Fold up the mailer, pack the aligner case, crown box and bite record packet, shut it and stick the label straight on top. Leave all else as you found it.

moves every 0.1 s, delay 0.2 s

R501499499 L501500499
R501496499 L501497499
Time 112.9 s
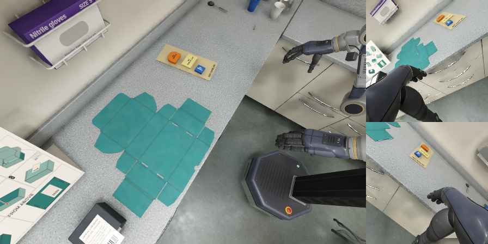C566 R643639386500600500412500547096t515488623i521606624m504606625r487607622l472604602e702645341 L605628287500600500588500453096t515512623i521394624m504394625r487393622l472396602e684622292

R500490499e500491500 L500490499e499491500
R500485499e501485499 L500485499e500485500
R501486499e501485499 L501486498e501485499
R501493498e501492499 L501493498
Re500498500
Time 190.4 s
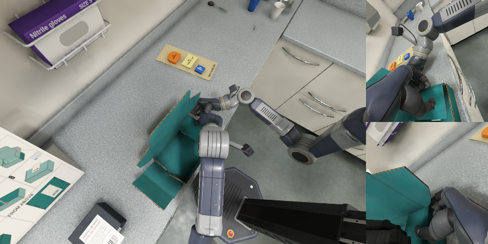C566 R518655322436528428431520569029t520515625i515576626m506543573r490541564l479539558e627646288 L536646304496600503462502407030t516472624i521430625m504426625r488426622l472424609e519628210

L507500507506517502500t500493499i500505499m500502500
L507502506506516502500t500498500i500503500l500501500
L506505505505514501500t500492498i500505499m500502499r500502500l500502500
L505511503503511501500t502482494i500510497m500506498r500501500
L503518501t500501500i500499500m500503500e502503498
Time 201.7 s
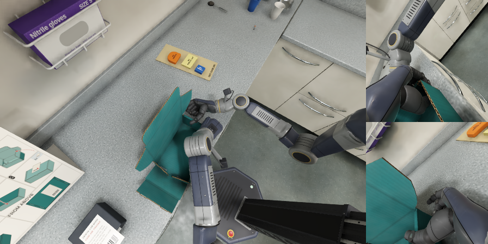C566 R514661327427526437442523578053t536499622i515590626m506543574r490541566l479539560e627646289 L539666310496598519430511430003t518461622i524442624m504446624r488448620l473443610e523632209

R496523495t464522501
R496522495t463523501
Rt463524501 Lr500503499
Rt462526501
Rt462527501
Li495520490r501501499
Rt463529501
R496516496
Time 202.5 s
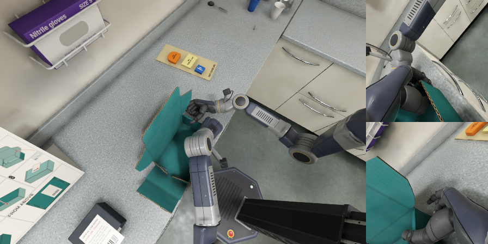C566 R514662327427526437442524578054t540497622i515590626m506543574r490541566l479539560e626646289 L539666310495598519430511430003t517461622i524441624m504446624r488448620l473443610e524632209

R496505497t463530501 Lt498470485i497521490r500503499
R496494499t464530500
R496487501t470529499
R497488503t473527497
R498493503t479522496
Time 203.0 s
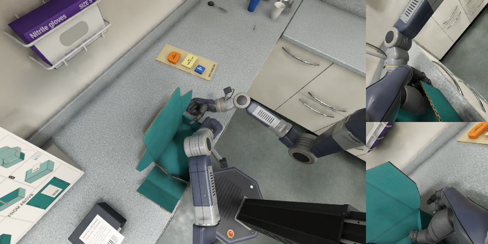C566 R514657326427528437442523578043t518508625i515590626m506543574r490541566l479539560e627646289 L539666310496598519430511430003t518461622i526441624m504446624r488448620l473443610e524632209

R499498503t485515496
Rt490511497
R505504512t491508497
R514504530t492505498
R522504544t493504498 Lt497483493i495512495m500508496r501503499
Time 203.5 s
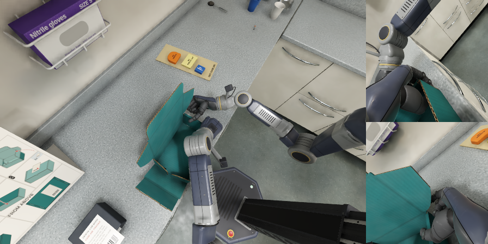C566 R514654327427528438441521578036t506516624i515590626m506543574r490541566l479539560e626646289 L539666310496598519430511430003t518461622i526441624m504445624r488447621l473443610e523632209

R525503550t494503499 Lt501499500i499501500m500503499r501503499
R529503543t493503499 Lt502502500i500499500m500501499r500503498l501502499
R531496525t507492501 Lt502503500i502497500m501499499r500500499l500498500
R536492506t512488502 Lt501502500i502496500m500497500r500497499l500496500
R540489489t511489501 Lt500507500i501492500m500490500r500490500l499490500
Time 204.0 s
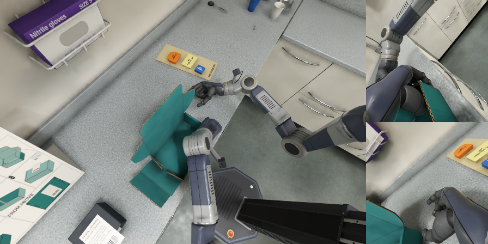C566 R526654348427528438442521579037t504515624i515590626m506543574r490541566l479539560e623646295 L538668310496598518429510430007t517464622i526440625m504444624r487446621l473442609e524632209

R534490483 Lt498510502i498493501m500490501r500490500l500489500
R517495489 Lt498511502i496496501m500492501r500489501
R504499497 Lt498505502m500496501
Li497500500
hold
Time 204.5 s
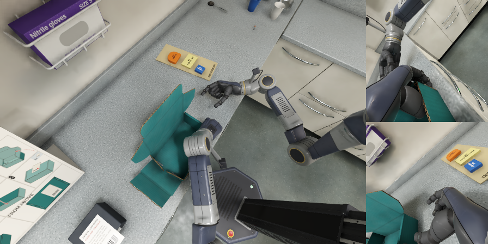C566 R539651344427528438442520579048t515504625i515590626m506543574r490541566l479539560e627646287 L539668309496598518429510430028t516476624i523432626m504433625r488433621l473430610e524632209

hold
hold
hold
hold
hold
